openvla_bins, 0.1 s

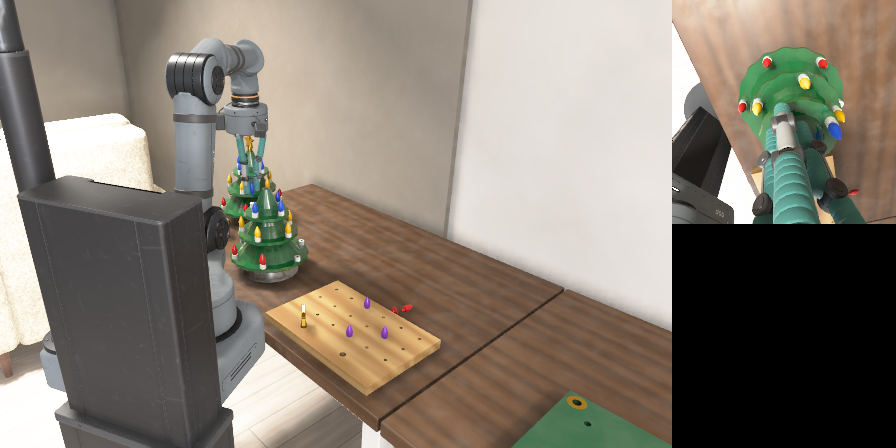R -212 -93 1301, -2 92 40, 33 -38 87, 17. Base. Camera 664, 1 -91 -41

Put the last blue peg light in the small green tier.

128 130 129 129 128 127 26 128 128 128
